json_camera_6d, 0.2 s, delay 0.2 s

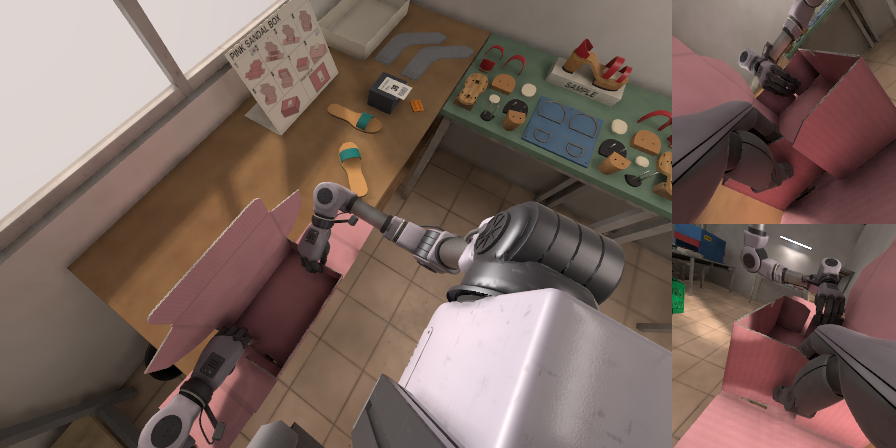R -45 131 731, 9 71 70, -55 62 -56, 0, tips 15 41 123, 21 52 125, 5 53 126, -11 53 122, -29 50 110. L -242 306 632, -2 6 100, -51 86 -7, 2, tips 13 -42 123, 22 -59 126, 5 -57 127, -12 -56 123, -30 -57 109. Base. Camera 1590, 0 -36 -93
{"right": {"position": [-0.045, 0.131, 0.731], "rotation": [0.830, 0.336, -0.445, -0.551, 0.620, -0.559], "gripper": 0.000, "thumb": [0.015, 0.041, 0.123], "index": [0.021, 0.052, 0.125], "middle": [0.005, 0.053, 0.126], "ring": [-0.011, 0.053, 0.122], "little": [-0.029, 0.050, 0.110]}, "left": {"position": [-0.242, 0.306, 0.632], "rotation": [0.862, 0.506, -0.013, -0.506, 0.860, -0.067], "gripper": 0.002, "thumb": [0.013, -0.042, 0.123], "index": [0.022, -0.059, 0.126], "middle": [0.005, -0.057, 0.127], "ring": [-0.012, -0.056, 0.123], "little": [-0.030, -0.057, 0.109]}, "base": [0.000, 0.000, 0.000]}

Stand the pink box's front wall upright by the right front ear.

{"right": {"position": [-0.044, 0.137, 0.735], "rotation": [0.827, 0.335, -0.452, -0.555, 0.614, -0.561], "gripper": 0.000, "thumb": [0.018, 0.069, 0.110], "index": [0.019, 0.032, 0.114], "middle": [0.005, 0.040, 0.118], "ring": [-0.010, 0.046, 0.119], "little": [-0.029, 0.051, 0.110]}, "left": {"position": [-0.253, 0.320, 0.554], "rotation": [0.875, 0.453, -0.170, -0.445, 0.892, 0.085], "gripper": 0.027, "thumb": [0.015, -0.026, 0.124], "index": [0.023, -0.070, 0.126], "middle": [0.005, -0.069, 0.125], "ring": [-0.013, -0.069, 0.122], "little": [-0.033, -0.071, 0.109]}, "base": [0.000, 0.000, 0.000]}
